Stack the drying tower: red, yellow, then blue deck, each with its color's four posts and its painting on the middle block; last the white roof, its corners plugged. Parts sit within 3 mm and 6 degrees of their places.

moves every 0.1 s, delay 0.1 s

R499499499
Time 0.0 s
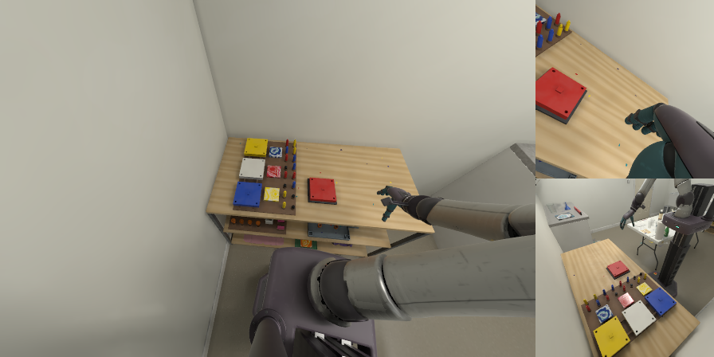C557 R617668326500600500521500598096t515488623i521606624m504606625r487607622l472604602e592543255

hold
Ri501500500r500489501l500498501
Ri502500500m501500500r500458494l502476507
Ri502500500m502500500r502437467l506446496
Rm502500500r503450448l507440468
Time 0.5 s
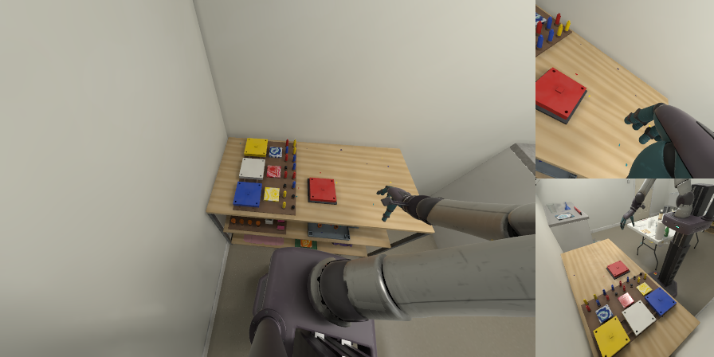C557 R617668326500600500521500598096t515488623i523605624m505606625r487576620l473588608e592543255

Rl505463455
Rr501497480l501490465
Rl500500486
Rt500501500i500499500m500499500r500501495l500501494
Rt500512501i500485501m500488500
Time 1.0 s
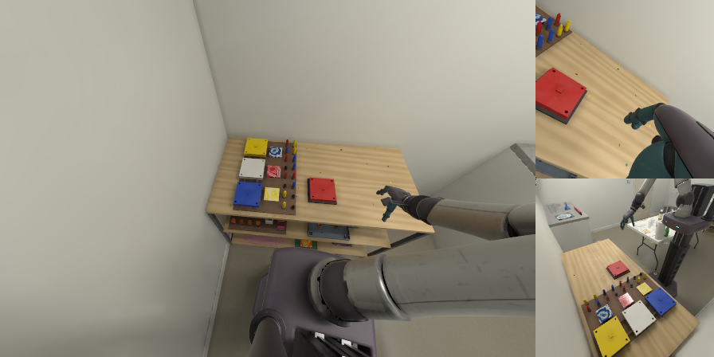C557 R617668326500600500521500598096t515488623i523605624m506606625r490539570l478538562e592543255

R500498500
Rt500514501i501487500m500488500
Rt500512500i501489500m500488500
Rt500513500i500488500m500488500
Rt500512500i500488500m500488500
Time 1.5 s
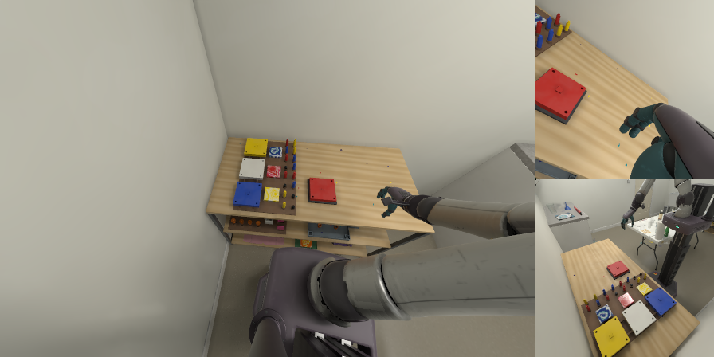C557 R617668326500600500521500598065t515507624i524584625m506588625r490540566l479539560e591543255

Rt500511500i500488500m500488500
Rt500510500i500493500m500488500
Rt500509500i500495500m500495500
Rt500503500i500497500m500495500
R499499499t500503500
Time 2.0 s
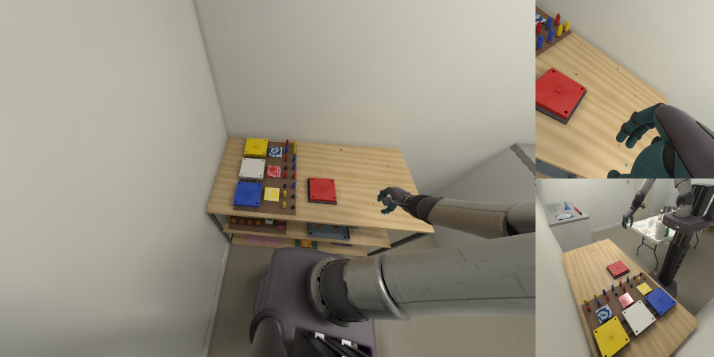C557 R617667326500600500521500598034t515523625i524571625m506572625r490540566l479539560e591543255

R498499498t500503499i500497499m500497499
Rt501510498i499494499m500495498r500500497l500500498
Rt500503500i500498500m500498500r500500499l501500500
Rt500505499i500498500m500497500r500500498l501500498
Rt499495501i500504501m500502501r500500502l500500501
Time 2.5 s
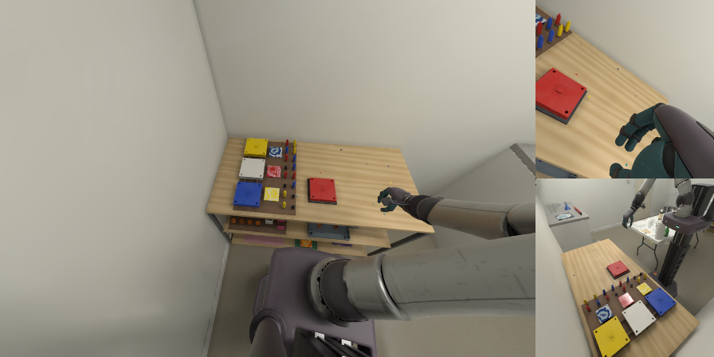C557 R617667326500600500521500598022t515529624i524566625m506567625r490540565l479539559e591542255

hold
B501501501
B506508505
B515519511
B525531519
R496500504 B532540524
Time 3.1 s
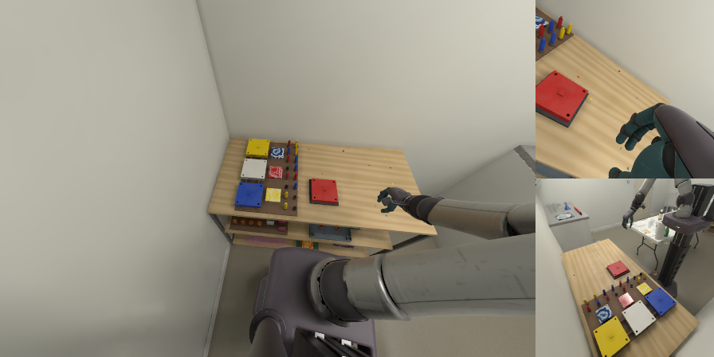C557 R616667326500600500521500598029t515525624i523569626m506569625r490540566l478539560e590543257

B534545527
B533544526
B529538523
B522529518
B513516510
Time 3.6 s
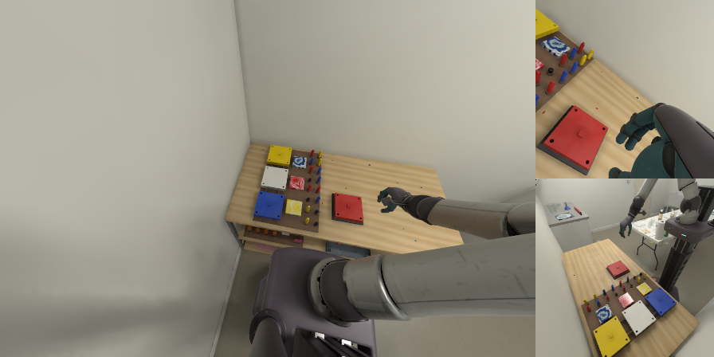C557 R617667325500600500521500598029t515525624i523569626m506569625r490540566l478539560e592542254

hold
hold
hold
hold
hold
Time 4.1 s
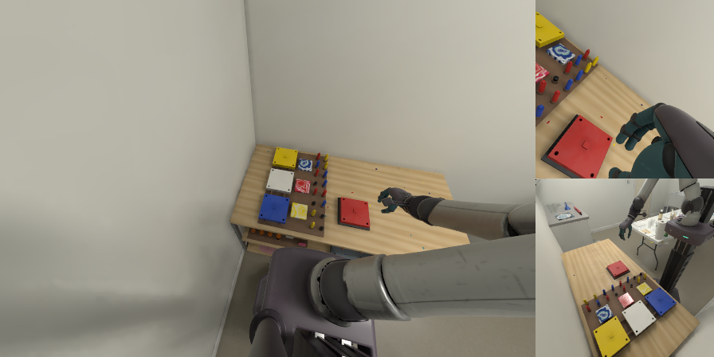C557 R617667326500600500521500598029t515525624i523569626m506569625r490540566l478539560e591542255

hold
hold
hold
hold
R498501501
R496503505499499500500
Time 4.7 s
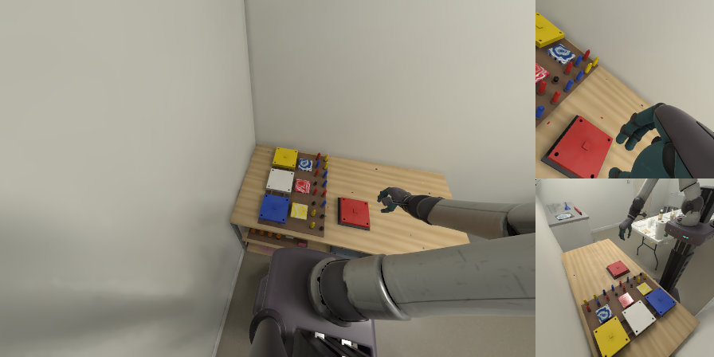C557 R617667326500600500521500598029t515525624i523569626m506569625r490540566l478539560e591542255

R491508512499498500500
R486512520498496499500
R480515529498495498500
R475516537498494498500e535528506
R469514544499495498500e539535508
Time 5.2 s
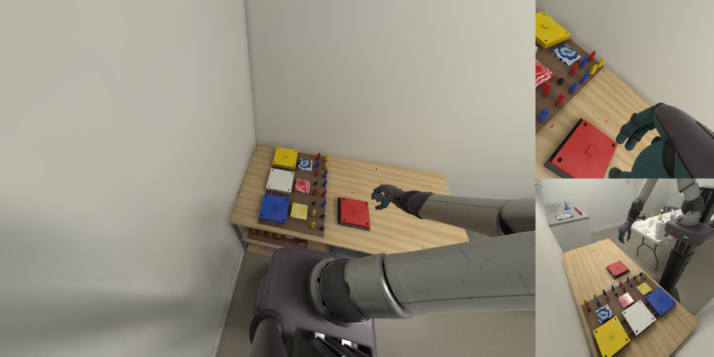C557 R613671332501600498517502598029t515525624i523569626m506569625r490540566l478539560e597546257

R464511548501495498500
R460506552503496497500e541547514
R459500553504498497500e540552516
R459493552505500498500e538556517
R462487548506502499500e533559517
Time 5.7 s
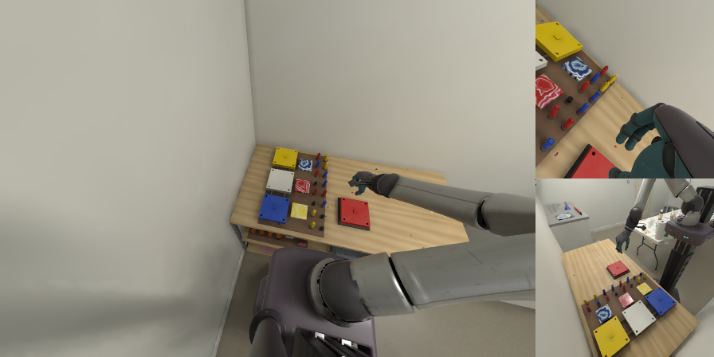C557 R598676352504600499511501599029t515525624i523569626m506569625r490540566l478539560e613563263

R466483543507504500500e528559517
R472480537506506500500e523557516
R477479531506507501500e518553515
R483480524505507502500e513546513
R488483517504507502500e509539511
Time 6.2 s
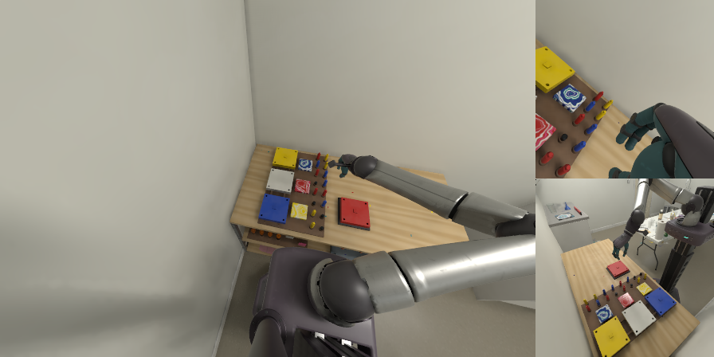C557 R585669371505600507516493598029t515525624i523569626m506569625r490540566l478539560e624587270

R492486512503506502500e506531509
R495491506e503520506
R497495503501502501500e502512503
hold
hold
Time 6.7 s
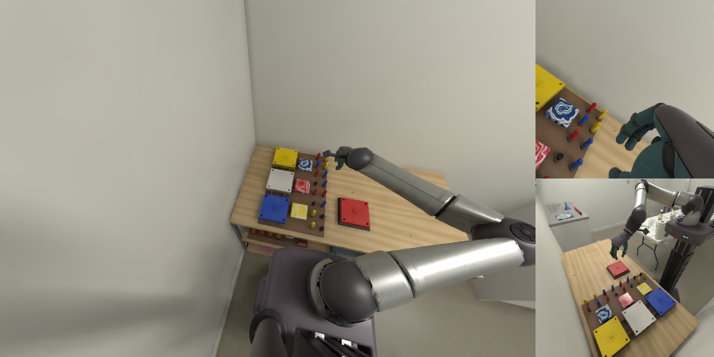C557 R581664376503599510524490597029t515525624i523569626m506569625r490540566l478539560e627599273

hold
R500500499
R500503499e499503501
R500509499e499509501
R499517499e500517501
R499524499e500523501
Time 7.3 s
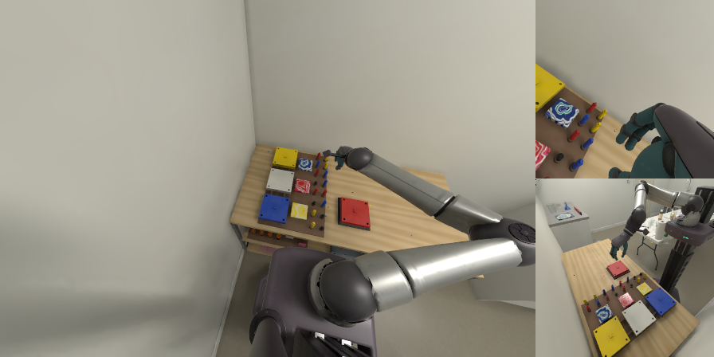C557 R581664377502599510524489596029t515525624i523569626m506569625r490540566l478539560e627600273

R499530499e500528502
R499529499e500528501
R499527499e500527501
R499524499e500525500
R500524498e500525500
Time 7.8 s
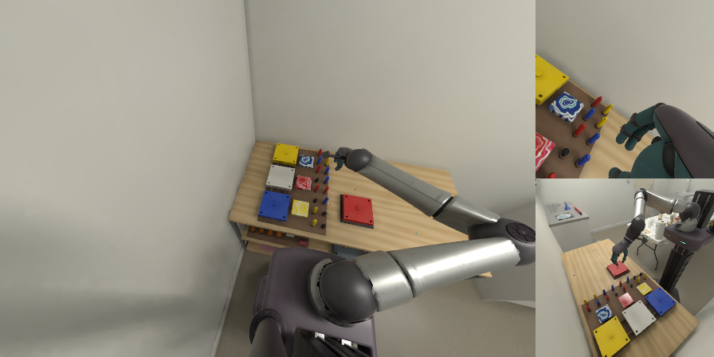C557 R581666377502599510524489596029t515525624i523569626m506569625r490540566l478539560e627600273

R500523499e500524500
R500523499e500524500
R499524499e500524501
R499522499e500522500
R499522499e500523501
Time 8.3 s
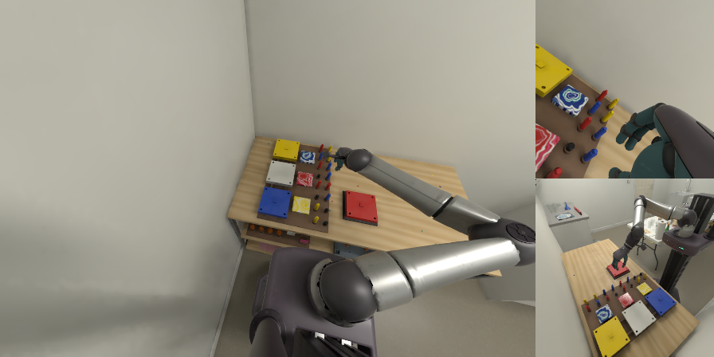C557 R581666377502599510524489596029t515525624i523569626m506569625r490540566l478539560e627601273

R499520499e500522500
R500521499e499523501
R500523499e499524500
R500525499e500526500
R499524499e500525501
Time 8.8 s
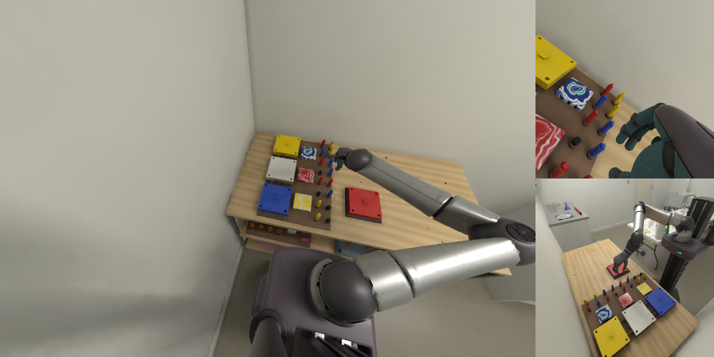C557 R581666376502599510524489596029t515525624i523569626m506569625r490540566l478539560e627600273

R499521499e500522501
R499519499e499519501
R499516499e499519500
R499510499e499515500
R500504499
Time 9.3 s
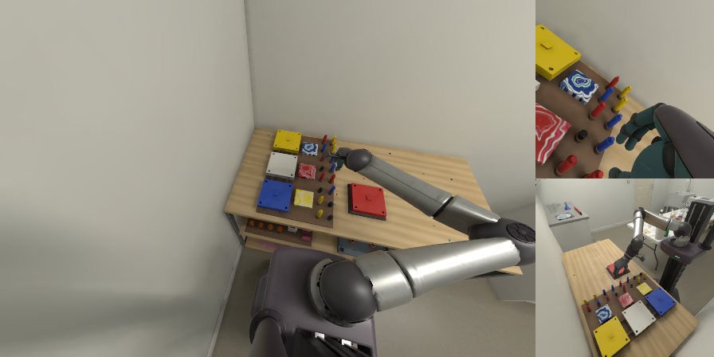C557 R581665377502599510524489596029t515525624i523569626m506569625r490540566l478539560e627600273

hold
hold
hold
R501509499
R504519498
R506531497e502520501
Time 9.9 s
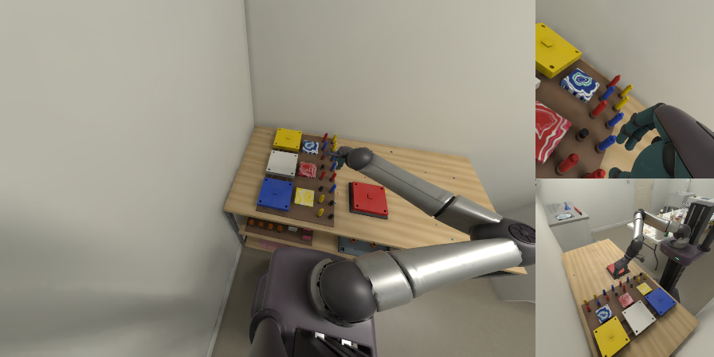C557 R581664377503599510524489596029t515525624i523569626m506569625r490540566l478539560e627600273

R508539496500501500500t500506500i500494500m500495500e503526500
R506541497e503529501
R503539498i500494500m500495500e502529502
R501534499t500504500i500494500m500495500e501525503
R499529499t500504500i500494500m500495500
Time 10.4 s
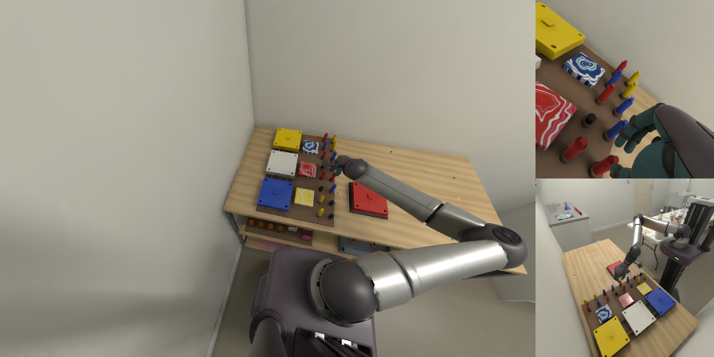C557 R584679376502599510525490596019t515530624i523563626m506564625r490540566l478539560e629609273

R499518499t500504500i500493500m500495500
R499510499t500499500m500499500
Rt501504499i500497499m500498499r500500499
Rt501509497i499497498m500496498r500500497l501500498
Rt501511497i499497498m500496498
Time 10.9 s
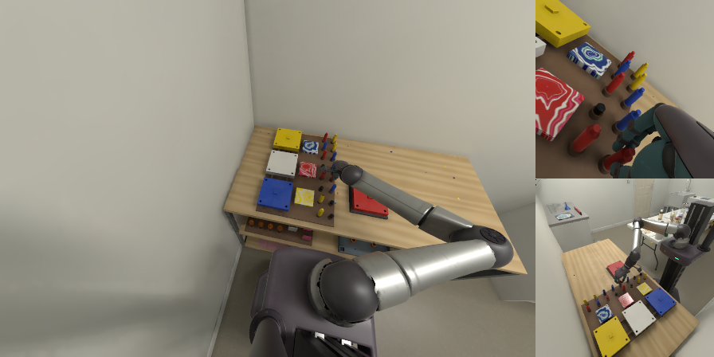C557 R584687376502599510525489596012t515531625i524557626m506560626r490540566l478539560e629615274

Rt501508498i499498499r500500497l501500497
Ri499497499r500500497
Rr500500497l500500497
Rr500500497
hold
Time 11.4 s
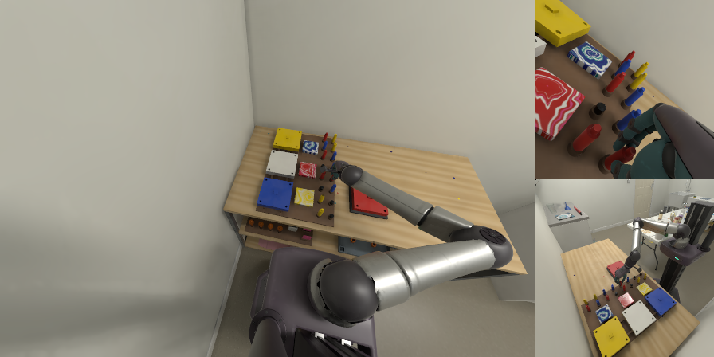C557 R584687376502599510525490596011t515533624i523558626m506560625r490540560l479539555e629615274

R500493499i500496498r500501497l500501498
R500482499t500508497e500490498
R506471493500501500500l500501498e501481490
R517465483500502500500t500509497r499501498l500501498e504476474
R530469471500505500500e505474460
R540478462500506500500m500495498r500501499l500501499e505479448
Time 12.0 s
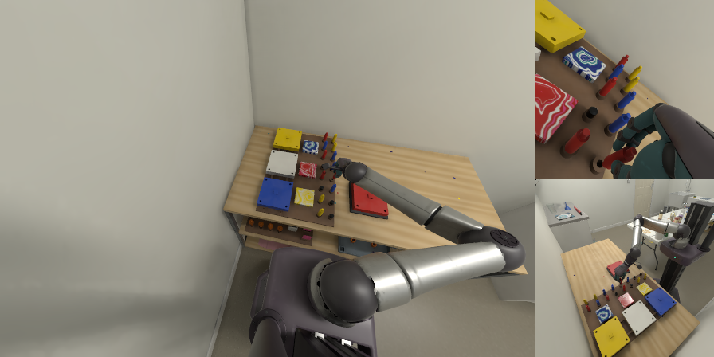C557 R586680374503599510526490596010t515533624i524557625m506560625r490541557l478541552e629609270

R546489456500507500500t501510497i499496499r500502499e503485441
R549494454500508500500e500489438
R550496453500508500500e496489438
R549496453500508500500e492488440
R549496453500508500500e489488441
